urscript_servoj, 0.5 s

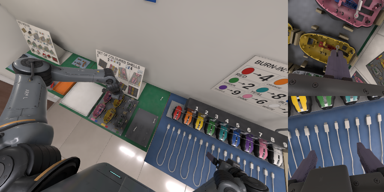R joints -16 -8 27 138 39 -106 -65, 296 -403 147, 34 0 -94, 0 -100 0, 94. L joints 83 56 -117 101 -58 -10 55, 415 342 46, -1 0 -100, 98 21 -1, 2. Torso joints 504. Base. Head 25 66. Camera 214 25 794, 37 17 -91, 42 -91 0
servoj([-0.2813, -0.1407, 0.4798, 2.4166, 0.6750, -1.8550, -1.1282]) # right
rq_move(0) # right
servoj([1.4423, 0.9807, -2.0482, 1.7646, -1.0108, -0.1725, 0.9662]) # left
rq_move(249) # left
set_torso([0.504])
set_base([0.000, 0.000, 0.0000])
set_head([0.4356, 1.1504])

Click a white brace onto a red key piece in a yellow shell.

servoj([-0.2806, -0.1390, 0.4818, 2.4173, 0.6748, -1.8577, -1.1286]) # right
servoj([1.4251, 0.9723, -2.0488, 1.7497, -0.9959, -0.1765, 0.9594]) # left
rq_move(255) # left
set_base([0.000, 0.000, 0.0001])
set_head([0.4336, 1.1506])
